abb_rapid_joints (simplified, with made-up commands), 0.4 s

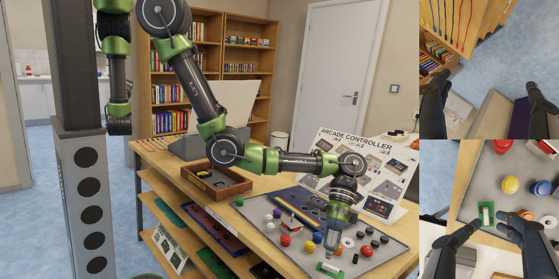R joints 40 21 70 -37 -106 -71, 407 -581 870, 0 1 -100, 91 42 0, 24, tips 0 -21 145, 12 20 147, -12 19 146. L joints 69 -9 126 -30 -113 -46, 166 594 1002, 16 53 -83, -85 -35 -39, 126, tips 0 75 145, 12 -74 147, -12 -74 147. Torso joints 725. Base. Camera -237 -890 1366, 55 78 -29, 82 -57 4
T_ROB_R: MoveAbsJ [40.4,20.8,69.6,-37.1,-106.2,-70.7], v10, fine, tool0;
T_ROB_R: g_MoveTo 23.8;
T_ROB_R: Set_thumb [0.0,-21.2,145.4];
T_ROB_R: Set_index [11.5,19.9,146.7];
T_ROB_R: Set_middle [-11.5,19.5,146.4];
T_ROB_L: MoveAbsJ [69.0,-8.8,126.3,-29.8,-113.5,-46.0], v10, fine, tool0;
T_ROB_L: g_MoveTo 126.1;
T_ROB_L: Set_thumb [0.0,75.2,145.4];
T_ROB_L: Set_index [11.5,-74.1,146.5];
T_ROB_L: Set_middle [-11.5,-74.1,146.5];
Set_torso [725.1];
Set_base [0.0,0.0,0.0];

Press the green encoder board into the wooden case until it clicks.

T_ROB_R: MoveAbsJ [41.6,22.9,66.1,-36.7,-106.0,-68.2], v40, fine, tool0;
T_ROB_R: g_MoveTo 24.2;
T_ROB_R: Set_thumb [0.0,-20.9,145.9];
T_ROB_R: Set_index [11.5,20.2,146.8];
T_ROB_R: Set_middle [-11.5,19.0,146.0];
Set_base [0.0,0.1,0.0];
